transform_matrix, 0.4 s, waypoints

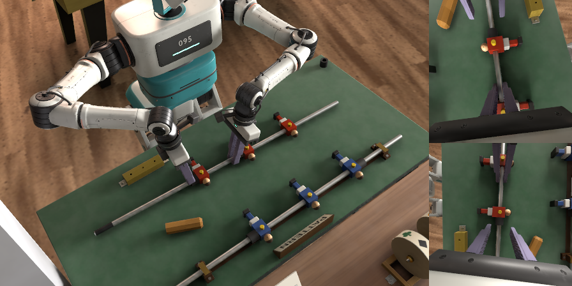R 446 -202 78, 2 15 -99, 99 -12 0, 54. L 447 -30 18, -1 -25 -97, -100 3 0, 15. Base. Camera 1186 -495 1172, -56 30 -77, 55 84 -7
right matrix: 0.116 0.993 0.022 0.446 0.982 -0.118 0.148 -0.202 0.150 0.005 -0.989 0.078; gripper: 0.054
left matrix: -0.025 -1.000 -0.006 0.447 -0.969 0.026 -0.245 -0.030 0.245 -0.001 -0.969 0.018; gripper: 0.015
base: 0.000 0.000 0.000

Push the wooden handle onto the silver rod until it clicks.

right matrix: 0.639 0.765 0.081 0.468 0.759 -0.644 0.096 -0.219 0.125 0.001 -0.992 0.082
left matrix: -0.028 -1.000 -0.006 0.447 -0.969 0.029 -0.246 -0.031 0.246 -0.001 -0.969 0.018; gripper: 0.000
